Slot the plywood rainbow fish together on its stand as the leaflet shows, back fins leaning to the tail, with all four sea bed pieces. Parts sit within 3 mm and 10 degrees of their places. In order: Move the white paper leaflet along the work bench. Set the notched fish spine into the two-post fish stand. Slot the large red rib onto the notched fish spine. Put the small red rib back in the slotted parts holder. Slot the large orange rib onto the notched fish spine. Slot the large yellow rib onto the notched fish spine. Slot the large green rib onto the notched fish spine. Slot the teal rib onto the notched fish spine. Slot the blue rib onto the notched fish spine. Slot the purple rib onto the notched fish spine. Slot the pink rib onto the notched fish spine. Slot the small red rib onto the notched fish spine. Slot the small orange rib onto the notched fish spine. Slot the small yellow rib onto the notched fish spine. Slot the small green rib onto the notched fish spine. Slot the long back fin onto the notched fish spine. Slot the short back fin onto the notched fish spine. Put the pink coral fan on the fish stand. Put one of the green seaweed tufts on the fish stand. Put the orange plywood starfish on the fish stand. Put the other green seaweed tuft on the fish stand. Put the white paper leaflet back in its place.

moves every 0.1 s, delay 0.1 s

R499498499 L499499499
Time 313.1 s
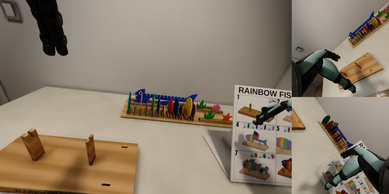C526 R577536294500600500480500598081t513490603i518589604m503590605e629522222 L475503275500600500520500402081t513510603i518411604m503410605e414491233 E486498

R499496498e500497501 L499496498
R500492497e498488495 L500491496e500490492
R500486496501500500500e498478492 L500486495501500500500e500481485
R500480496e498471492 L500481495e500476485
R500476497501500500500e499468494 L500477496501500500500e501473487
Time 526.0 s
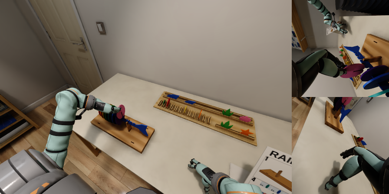C542 R546642279500600500466500594081t513489603i518588605m503589606e610600209 L458604342538574556412511545001t512468605i518456606m503454605e406614275 E530537

L499510499
L500513499t503493498i499502499
L500517499
L500520498
L500519498e513509492
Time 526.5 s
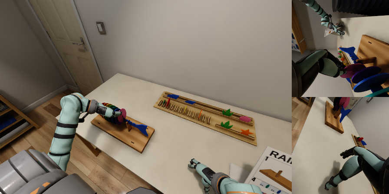C542 R546642279500600500466500594081t513489603i518588605m503589606e610600209 L458612342540574554413512548001t513468605i518456606m503454605e409617272 E530537

L500515499
L500512499
L500510499
L500505499
hold
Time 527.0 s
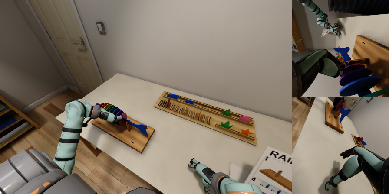C542 R546642279500600500466500594081t513489603i518588605m503589606e610600209 L458620342540574554413512548001t513468605i517456606m503454605e414620268 E530537

hold
hold
Lt501497499i500501500m500501500
Lt500501500i500499500m500501500
Lm500499500
Lt500501500i500498501m500498500
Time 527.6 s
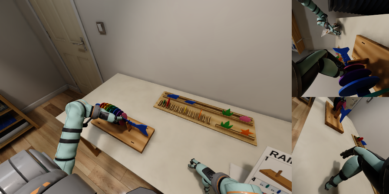C542 R546642280500600500466500594081t513489603i518588605m503589606e610600209 L458620342540574554413512548002t513469605i517456606m503454605e414620268 E530537

Lt500501500i500496501m500497500
Lt501502500i500495501m500496500
Lt500504499i500491500m500495500
Lt500502499i500494499m500497500
Li500496499
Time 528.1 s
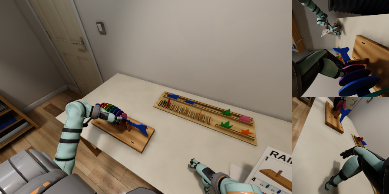C542 R546642279500600500466500594081t513489603i518588605m503589606e610600209 L458620342540574554413512548009t513472605i517452607m503450605e414620268 E530537

Li500499499
hold
L501498498i500501500
hold
L500498498
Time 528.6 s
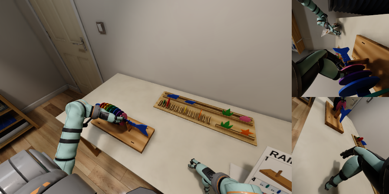C542 R546642279500600500466500594081t513489603i518588605m503589606e610600209 L458620342540574554413512548012t513473604i517448605m503449605e414620268 E530537

L499495496
L497491493
L498485494
L503477497
L516478504500501501500e500496520
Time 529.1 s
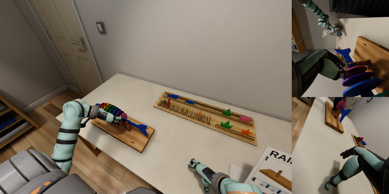C542 R546642279500600500466500594081t513489603i518588605m503589606e610600209 L457617340540574554413511548011t513473604i517449606m503449605e411619268 E530537

L532487515499501501500e514500532
L543493523498501502500e522500538
L546494525498501503500e526498540
L545493524498501502500e529496538
L545494524498501502500e531495536
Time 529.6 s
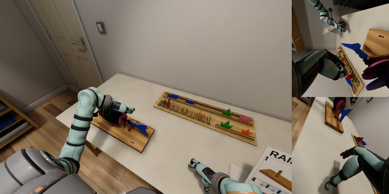C542 R546642280500600500466500594081t513489603i518588605m503589606e610600209 L475610349538577551414510549012t513473604i517449606m503449605e418617285 E530537

L545494523498501503500e534493535
L545494524499501503500
L546495525499501502500
L546496524498501502500
L544500524498501503500e542485524
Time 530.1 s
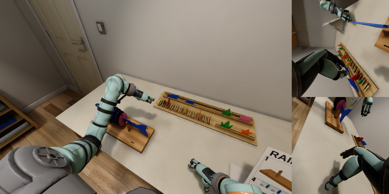C542 R545641279500600500466500594081t513489603i518588605m503589606e610600209 L500608363535581547414508551012t513473604i517449606m503449605e436612304 E530537

L542506526499501503500
L538516526499500501500
L532527524
L525535522
L519539520
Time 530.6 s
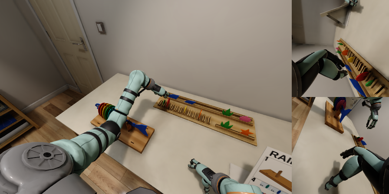C542 R545642279500600500466500594081t513489603i518588605m503589606e609600209 L521616377533584544415507552012t513473604i517449606m503449605e456605313 E530537

L513537517
L509529512501500501500
L506517506
L502506501
hold
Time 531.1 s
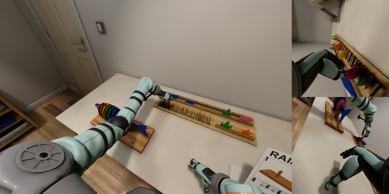C542 R545642279500600500466500594081t513489603i518588605m503589606e609600209 L529633386533584544415506552012t513473604i517449606m503449605e465600316 E530537

hold
hold
L501501502498500501500
L502503504496500502500
L503506505497500502500
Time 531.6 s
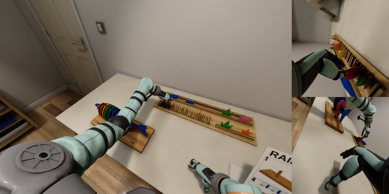C542 R545641279500600500466500594081t513489603i518588605m503589606e609600209 L529634386532584544415506552012t513473604i517449606m503449605e465599316 E530537

L503508504
L501505502
hold
hold
hold
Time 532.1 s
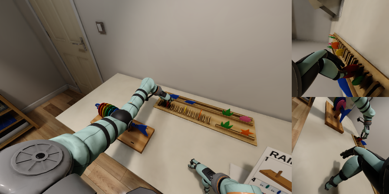C542 R545641279500600500466500594081t513489603i518588605m503589606e609600209 L530637388531586541415506552012t513473604i517449606m503449605e468594319 E530537

L500498498t500498500i500504500m500502501
Lt500495500i500506500m500504501
hold
Lt500496500i500507499m500506499
Lt500496500m500506499
Lt500499499i500502499m501501499
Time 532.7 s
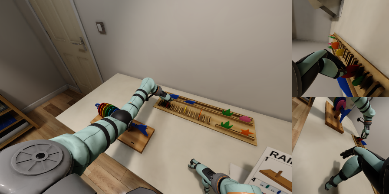C542 R545642279500600500466500594081t513489603i518588605m503589606e609600209 L530637388530586541415506552004t513469604i517454606m503452606e468594319 E530537

Lt501495499i500502499
Lt501495498
Lt500494499i500504499m500501500
Lt500496499m500502500
hold
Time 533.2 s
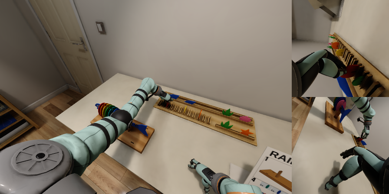C542 R545642279500600500466500594081t513489603i518588605m503589606e609600209 L530637388530586541415506552001t513468605i518455606m504454605e468594319 E530537

hold
hold
L499496499
L499493499
L500487499
L499480497
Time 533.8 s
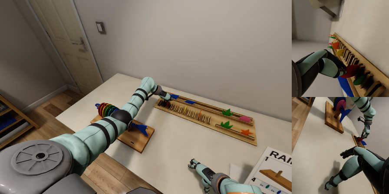C542 R545642279500600500466500594081t513489603i518588605m503589606e609600209 L530636388530586541415506552001t513469605i518456606m504454605e468594319 E530537

L493472488
L487466477
L484462471e484520487
L483459469
L480458468t501495498
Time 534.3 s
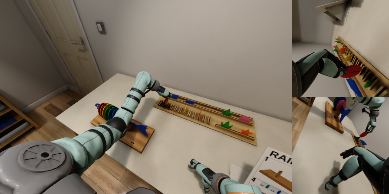C542 R545642279500600500466500594081t513489603i518588605m503589606e609600209 L526621380530586541414505552001t513469605i518456606m504454605e461602315 E530537

L477460469
L470467470
L462474472
L455483476499501500500e460503494
L450491480e459503490
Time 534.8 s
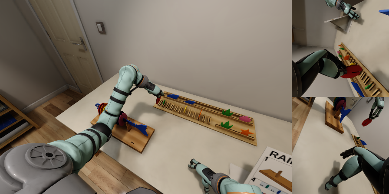C542 R545642279500600500466500594081t513489603i518588605m503589606e609600209 L508601363530586542414505551001t513468604i518456606m504454605e445606312 E530537

L448497483499501500500e457502487
L447500484499502500500e457501484
L447501483e457500480
L449502482e459499476
L453504476e463501471
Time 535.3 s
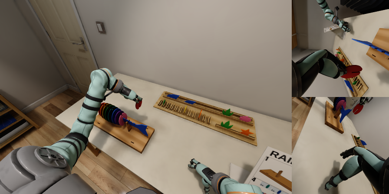C542 R545641279500600500466500594081t513489603i518588605m503589606e610600209 L480601354531586541415505553001t513468604i518456606m504454605e421608303 E530537

L459507470e468503466
L470507472e477504469
L482506477e486503477
L492503487e493502488
L498500496e498499497
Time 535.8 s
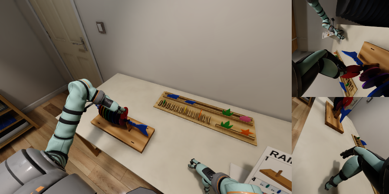C542 R546641279500600500466500594081t513489603i518588605m503589606e610600209 L463605341531586541415505553001t513468604i518456606m504454605e407610287 E530537

L499499499499500501500e500499501
Le500499501
hold
L500499499500500499500
L500501499500499497500
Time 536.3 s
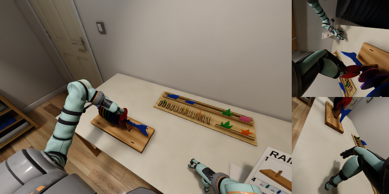C542 R546642279500600500466500594081t513489603i518588605m503589606e610600209 L463605341530587540415505553001t513468604i518456606m504454605e406610286 E530537

L500503499500497495500
L501506499500498495500t502495499
L501508499500499497500
L500514499
L500519499
